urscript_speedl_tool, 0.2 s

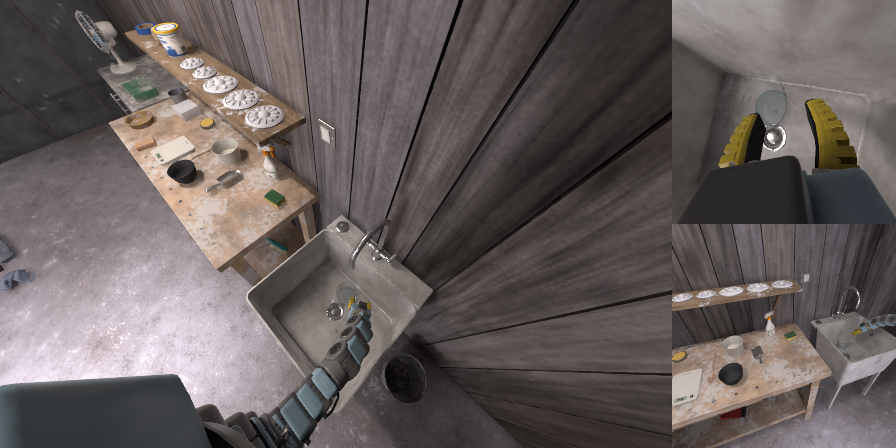R 108 1042 236, 12 80 59, 94 10 -33, 54. Base. Camera 1826, 0 85 53, 100 0 0

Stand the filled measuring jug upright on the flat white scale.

speedl(in_tool([-0.071, -0.012, 0.068, 0.04, 0.04, 0.69]), a=5)
rq_move(107)
set_base([0.000, 0.000, 0.00])
